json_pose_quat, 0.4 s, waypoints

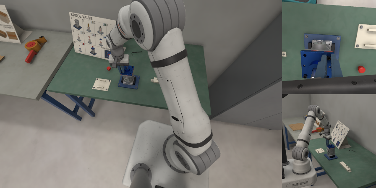R 428 427 159, -1 -1 -100, -27 96 -1, 9. Camera -14 168 767, 45 13 -88, 28 -96 0
{"arm": {"position": [0.428, 0.427, 0.159], "rotation": [0.003, 0.135, -0.991, 0.004], "gripper": 0.009}}

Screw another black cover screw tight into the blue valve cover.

{"arm": {"position": [0.428, 0.428, 0.159], "rotation": [0.002, -0.337, -0.941, 0.007], "gripper": 0.000}}
